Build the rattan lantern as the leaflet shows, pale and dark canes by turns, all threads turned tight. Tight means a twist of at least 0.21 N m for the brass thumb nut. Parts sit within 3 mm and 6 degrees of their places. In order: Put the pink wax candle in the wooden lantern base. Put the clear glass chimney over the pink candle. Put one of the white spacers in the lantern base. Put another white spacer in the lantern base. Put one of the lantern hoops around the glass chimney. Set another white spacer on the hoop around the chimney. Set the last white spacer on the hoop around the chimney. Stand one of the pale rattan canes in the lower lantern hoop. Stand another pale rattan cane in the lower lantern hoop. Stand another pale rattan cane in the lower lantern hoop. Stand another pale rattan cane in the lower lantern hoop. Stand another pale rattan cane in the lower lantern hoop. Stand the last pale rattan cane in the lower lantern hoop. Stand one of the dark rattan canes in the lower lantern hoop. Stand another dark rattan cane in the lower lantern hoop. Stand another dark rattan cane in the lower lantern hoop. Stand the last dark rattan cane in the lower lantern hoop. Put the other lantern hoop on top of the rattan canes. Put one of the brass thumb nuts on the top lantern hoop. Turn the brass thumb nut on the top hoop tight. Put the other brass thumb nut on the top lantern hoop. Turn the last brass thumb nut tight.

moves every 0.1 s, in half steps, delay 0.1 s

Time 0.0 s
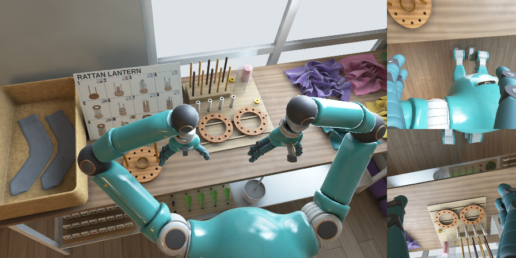C559 R573704350499600501400499491126t500425646i512574647m488574647e636684362 L503720352500600500600500508126t500575645i512426647m488426647e439699339

hold
R500496500 L500496500
R501488498e504484491 L500488500e501488498
R499478497e505472487 L501478498e500476494
R499468497e504464489 L501468498e499466491
R500460500e502460490 L499460497e501460492
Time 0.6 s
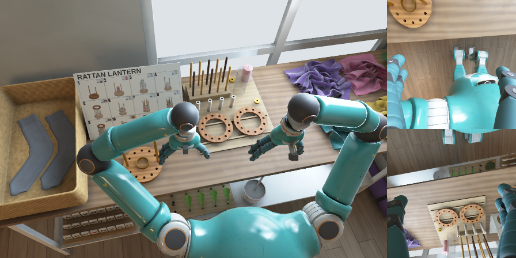C559 R573701349499600501400499491126t500425646i512574647m488574647e637681361 L504716352500600500600500508126t500575645i512426647m488426647e439696338

R500452500502500501500e500456489 L500452500502500501500e505456493
R500450500e498456489 L500450500e505456493
R501456498e499458491 L501454498e503458493
R501460498e501460492 L501460498e500460494
R500460500e501458492 L500460500e500460494
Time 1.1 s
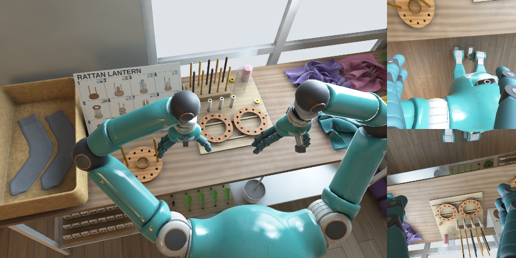C559 R573688349499600502400499491126t500425646i512574647m488574647e637669358 L504703352499600501600501508126t500575645i512426647m488426647e440684336

R500458500e501458492 L500458500e501458492
R501456498e500456489 L500456500e503456493
R501460498e501458492 L500460500e501460492
R500458500e501458492 L501458498e501458492
R500456500502500501500e499458491 L501456498502500501500e501458492
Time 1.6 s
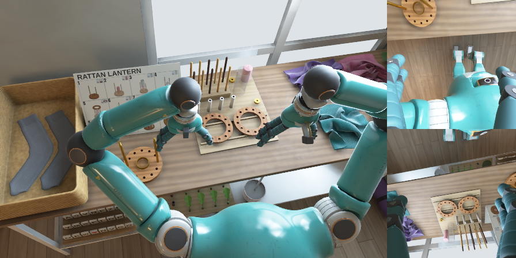C559 R574676349499600502400499491126t500425646i512574647m488574647e637657355 L504691352499600501600501508126t500575645i512426647m488426647e440672334

R501456498e499458491 L501456498e502456490
R499460497e502458490 L501460498e501460492
R501462498e502458490 L500460500e501462492
R500460500e502458490 L498458499e500458489
R500456500e500456489 L501454498e501456485
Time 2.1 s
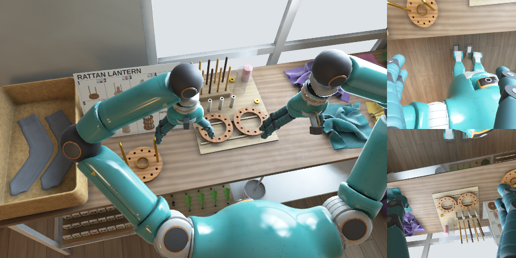C559 R574664348499600502400499491126t500425646i512574647m488574647e637646352 L504679351499600502600501508126t500575645i512426647m488426647e441660332

R501456498e499456485 L501454498e503456486
R500462500e501460485 L500462500e503462486
R499466502e502462484 L499468502e503466486
R498474506e503464480 L499474504e503466482
R500484506498500499500e505472481 L498484506498500499500e501472479
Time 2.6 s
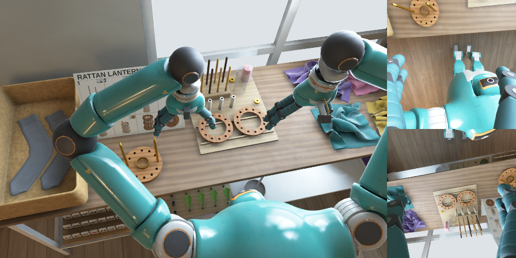C559 R573653348499600503400499491126t500425646i512574647m488574647e637634348 L504668351499600502600501508126t500575645i512426647m488426647e442649328

R501496509e503488493 L500496506e502486490
R499502508498500499500e499502504 L500502506498500499500
R499502504e499502502
hold
hold
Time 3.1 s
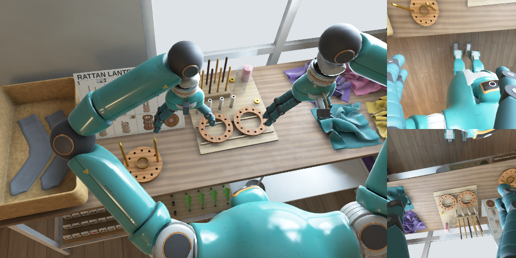C559 R573653351500600500400500491126t500425646i512574647m488574647e638631347 L503668353500600499600500508126t500575645i512426647m488426647e442646326

hold
L501498498 E500521
hold
hold
hold
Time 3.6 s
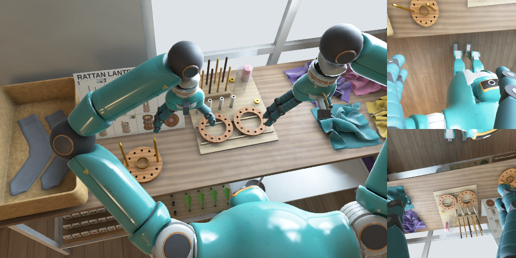C559 R573653350499600501400500491126t500425646i512574647m488574647e638631347 L503668353500600500600500508126t500575645i512426647m488426647e442646326

hold
hold
B501500503
B503501510
B507502521
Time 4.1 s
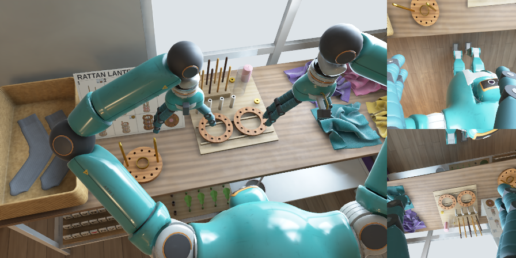C559 R573652350499600501400500490126t500425646i512574647m488574647e638631347 L503668352500600500600500509126t500575645i512426647m488426647e442646326

B511503533
B514504543
B517505552
B519506560
B521507566
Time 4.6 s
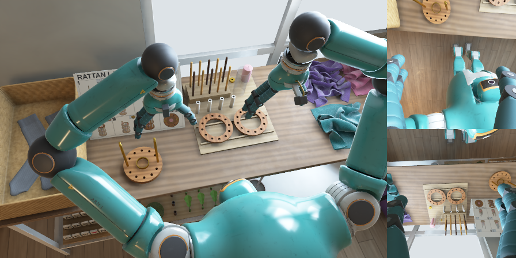C559 R558652359499600501403500475126t500425646i512574647m488574647e625631363 L489668350500600500597500524126t500575645i512426647m488426647e434646316

B523508571
B524508576
B524508577
B524508577
B524508575
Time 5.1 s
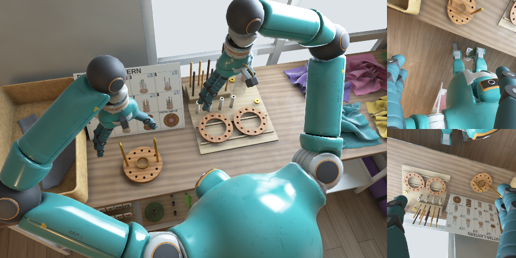C559 R528652369499600500414500449126t500425646i512574647m488574647e592631391 L464668341500600500586500551126t500575645i512426647m488426647e421646293

B523508571
B521507566
B519506561
B517506553
B514505544
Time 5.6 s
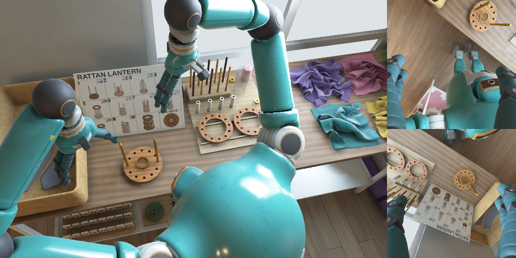C559 R499652369499600500430500428126t500425646i512574647m488574647e554631408 L444668326500600500570500571126t500575645i512426647m488426647e415646268

B511503534
B508502524
B504501512
hold
hold
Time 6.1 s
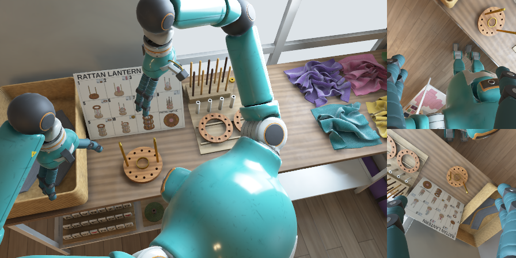C559 R488652368499600500437500422126t500425646i512574647m488574647e536631412 L438668319500600500563500578126t500575645i512426647m488426647e415646257

hold
hold
hold
hold
hold
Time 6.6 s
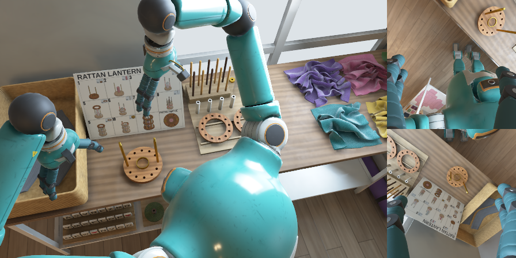C559 R489652368499600500437500422126t500425646i512574647m488574647e536631412 L438668319500600500563500577126t500575645i512426647m488426647e415646257

E498501
R500500500 E484506
E456515
E422525
E391535
L500500500 E370542
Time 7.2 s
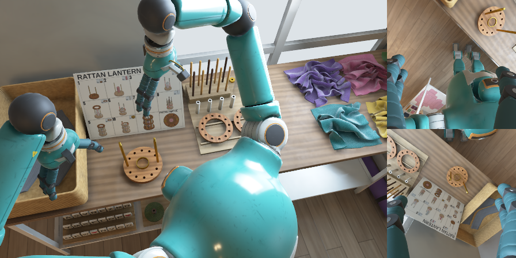C559 R489652368499600500437500422126t500425646i512574647m488574647e536631412 L438668319500600500563500577126t500575645i512426647m488426647e415646257

E360546
E363545
E379539
E407530
E443518
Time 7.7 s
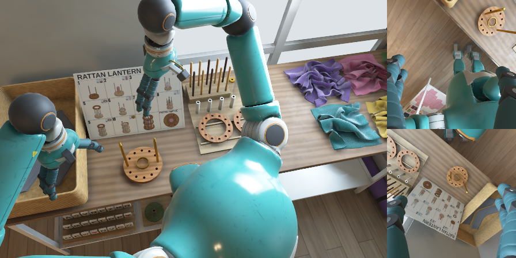C559 R489652368499600500437500422126t500425646i512574647m488574647e536631412 L438668319500600500563500577126t500575645i512426647m488426647e415646257

hold
hold
hold
hold
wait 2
L482500480500490500500e503500470
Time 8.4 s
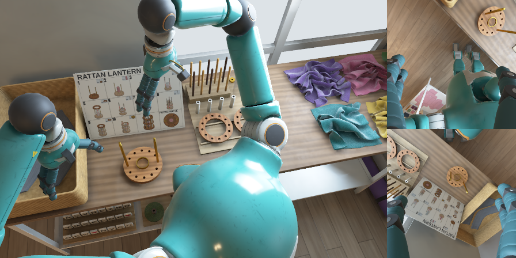C559 R489652368499600500437500422126t500425646i512574647m488574647e536631412 L438668319500600500563500577126t500575645i512426647m488426647e415646257

L462500460500480500500e507500444
L449500443500474500500e513500427
L446500435500472500500e521500422
L453502443500474500500e523500432
L464504458500480500500e516502453
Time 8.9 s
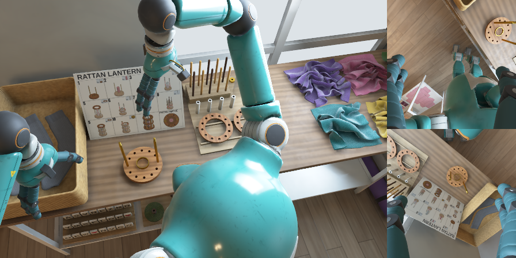C559 R489652367499600500437499422126t500425646i512574647m488574647e537630411 L428667308500600500548500588126t500575645i512426647m488426647e418645242

L482500478500490500500e508502479
Le507494493
hold
hold
R516516524500504500500t500504500i500496500m500496500e533502513
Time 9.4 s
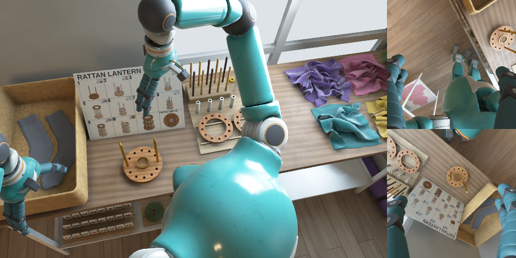C559 R489652368499600500437500422126t500425646i512574647m488574647e536631412 L423668302500600500540500592126t500575645i512426647m488426647e420646235

R532534549500506500500t500512500i500488500m500488500e561512530
R546544567500508500500e572530543
R553548575500510500500t500510499i500490499m500490499e580538544
R553554577498510500500t500507500i500489500m500489500e585542538
R551554577500510500500t500506500i500489500m500489500e585546532 L498502500
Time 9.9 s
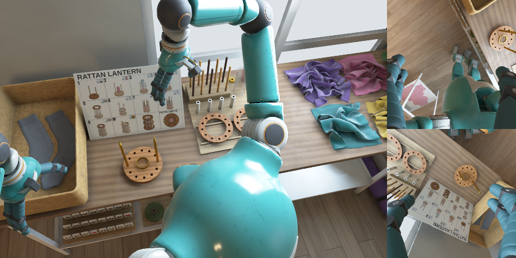C559 R498661381499600500433500426106t500438646i512561647m488561647e552636420 L424667302500600500540500592126t500575645i512426647m488426647e420645235

R551552577500510500500t500506500i500488500m500488500
R551552577500510498500t500506500i500489500m500489500
R551552577502512500500t500507500i500489500m500489500
R553554577502512500500t500508500i500495500m500495500
R553552577500510500500t500509500i500495500m500495500
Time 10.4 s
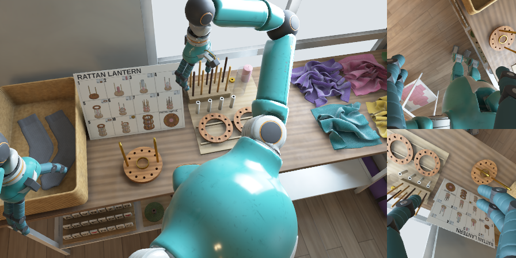C559 R512676402499600500425499434079t500447646i512544647m488544647e576649426 L423668302500600500540500592126t500575645i512426647m488426647e420646235

R551552577500510500500t500509500
R551554577502510498500t500501500i500497500m500497500
R553554577502510498500t500512499i500488499m500488499
R553552577500510500500t500502500i500498500m500498500
R551552577500510500500t500514498i500492499m500492499
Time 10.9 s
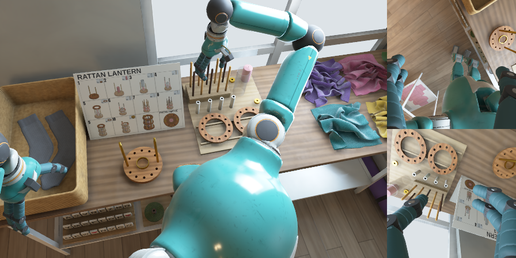C559 R527691423500600500419500441062t500458646i512537647m488537647e597658421 L423668302500600500540500592126t500575645i512426647m488426647e420646235

R551552577502512500500t500498500i500506500m500506500
R551554577502512500500
R553554577502510500500
R553552577502510500500
R553552577502510500500i500501500m500501500
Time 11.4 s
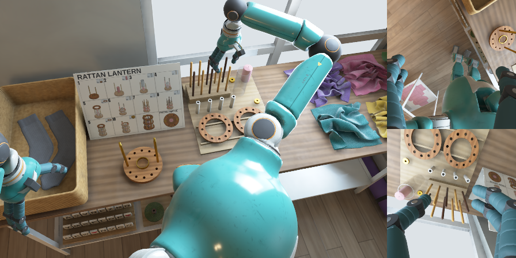C559 R541706445500600500414500450060t500461645i512538646m488538646e608660414 L423668302500600500540500592126t500575645i512426647m488426647e420646235

R551554577500510500500
R551554577500512500500
R551554577502512498500
R553552577502510498500
R551552577502510500500
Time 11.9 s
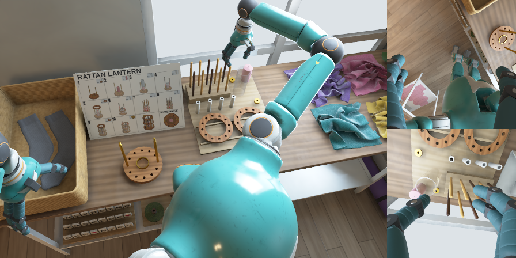C559 R556721466500600500409500459062t500460646i512539646m488539646e609661414 L423668302500600500540500592126t500575645i512426647m488426647e420646235

R553554577502510500500
R553554577502510500500
R551554575502510500500
R549556573502510498500
R544568564502510498500e450528537
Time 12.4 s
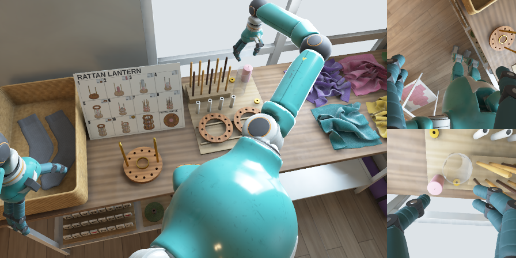C559 R571736487499600500405499468062t500460646i512539646m488539646e602665421 L423668302500600500540500592126t500575645i512426647m488426647e420645235

R533578551502508500500e450532537
R519568532502504500500e467530525
R511558511
R502536502
R500516500
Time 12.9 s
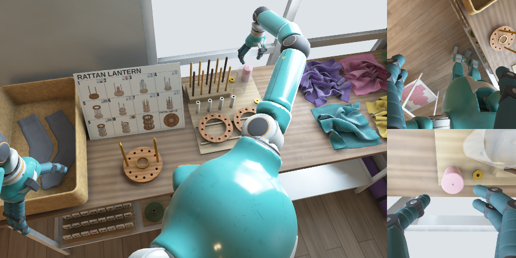C559 R578754499500600500404500473062t500460646i512539646m488539646e591674429 L423668302500600500540500592126t500575645i512426647m488426647e420646235

hold
R500502500
hold
hold
R499516494
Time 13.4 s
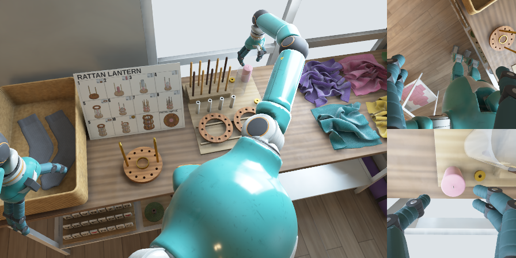C559 R579756499500600501404500473062t500460646i512539646m488539646e591674429 L423668302500600500540500592126t500575645i512426647m488426647e420646235

R499534490
R501540492498500502500
R500538496
R500536500500500500500
R500530500
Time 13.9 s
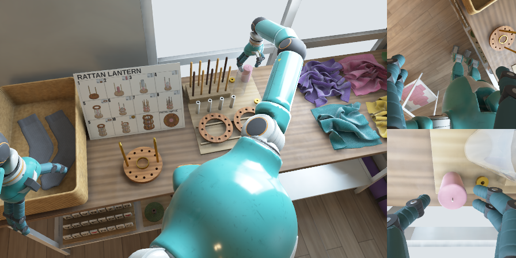C559 R578765498499600500404499473062t500460646i512539646m488539646e590677430 L423668302500600500540500592126t500575645i512426647m488426647e420646235

R500518500
hold
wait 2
Rt500505500i500495500m500495500
hold
Rt500505500i500495500m500495500
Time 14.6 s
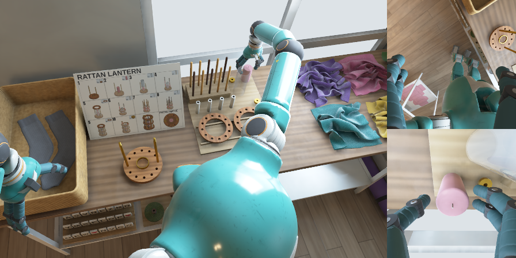C559 R578768498499600500404500473060t500461646i512538646m488538646e589679431 L423668302500600500540500592126t500575645i512426647m488426647e420646235

Rt500505500i500495500m500495500
Rt500505500i500495500m500495500
Rt500505500i500495500m500495500
Rt500505500i500495500m500495500
Rt500505500i500495500m500495500
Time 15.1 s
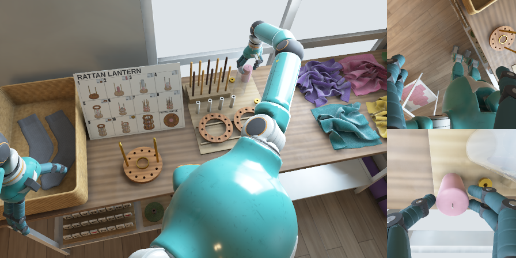C559 R578768498499600500404500473045t500469646i512531647m488531647e589679431 L423668302500600500540500592126t500575645i512426647m488426647e420646235

Rt500505500i500495500m500495500
Rt500503500i500499500m500498500
Rt500508498i500495499m500495499
Rt500513496i500491498m500491498
R500484500t500514495i500490497m500490497
R500452500t500514496i500488497m500488497
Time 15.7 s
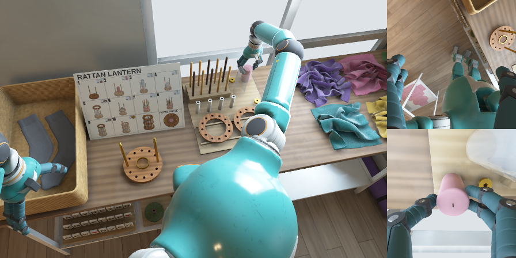C559 R578768498500600500404500473037t500473645i512527647m488528647e589679431 L423668302500600500540500592126t500575645i512426647m488426647e420646235

R500420502500498500500
R500400500500496500500
R498392500500494500500
R500390502500492500500
R496392498500492500500
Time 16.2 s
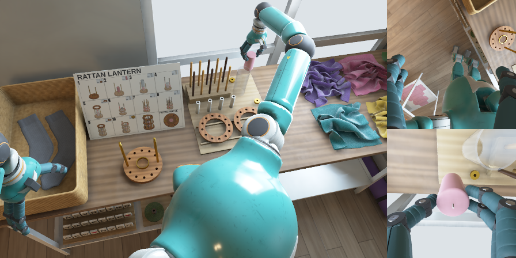C559 R578744498499600500405500470037t500473645i512527647m488527647e594671427 L423668302500600500540500592126t500575645i512426647m488426647e420646235

R491394493500492500500
R478404478500492500500
R460420458500490500500
R441444440498490500500
R430470431498492500500
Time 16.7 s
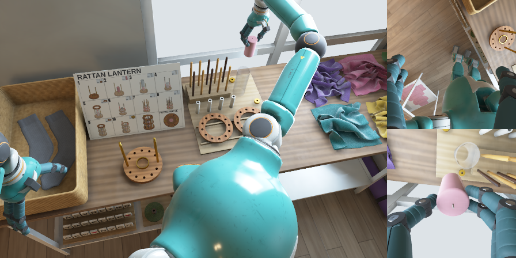C559 R572718491499600501408500462037t500473645i512527647m488527647e599664422 L423668302500600500540500592126t500575645i512426647m488426647e420646235

R425488425500492500500
R425496423500492500500
R425496423498494502500
R425496423498494502500
R425498423498492502500
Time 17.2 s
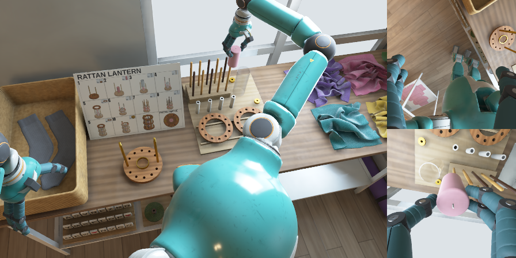C559 R552715470500600501410500456037t500473645i512527647m488527647e604662418 L423668302500600500540500592126t500575645i512426647m488426647e420646235

R423498422498492502500
R423496422498492500500
R425496423498492500500
R425496423498492500500
R427496423498494502500e460496520
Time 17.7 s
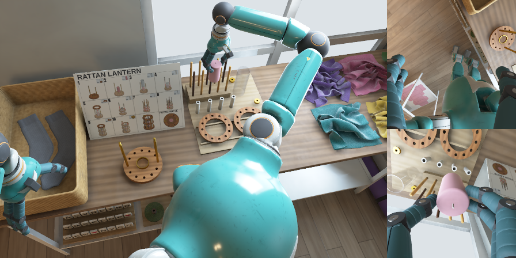C559 R530715449500600501414501449037t500473645i512527647m488527647e600662421 L423668302500600500540500592126t500575645i512426647m488426647e420646235

R427496425498494502500e454492522
R427494425500492500500e446490523
R427498423500492500500e437492524
R425496423498492500500e429492523
R425496423498494500500e422490521
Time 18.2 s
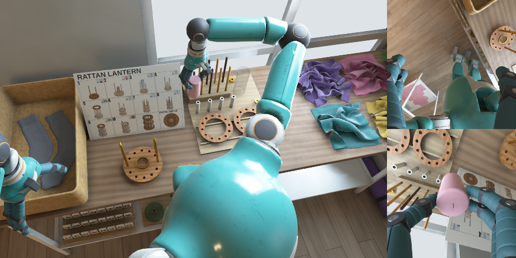C559 R510714428500600501418500443037t500473645i512527647m488527647e586660427 L423668302500600500540500592126t500575645i512426647m488426647e420646235

R427496425500494502500
R427496425500492502500
R425496423498492500500
R425496423498492500500
R427496425500492500500e402486491
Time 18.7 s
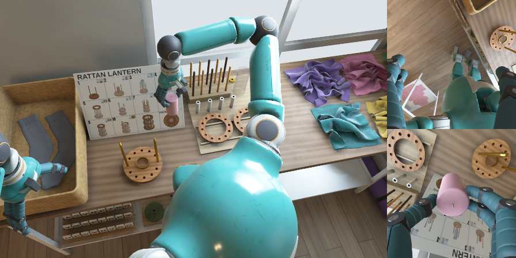C559 R489713407500600500422500437037t500473645i512527647m488527647e561658431 L423668302500600500540500592126t500575645i512426647m488426647e420645235

R427496425500494502500e403484483
R427496425500494502500e402490477
R427506427498492500500e404498473
R429524427498490500500e407506469
R443552440500490502500e422520475
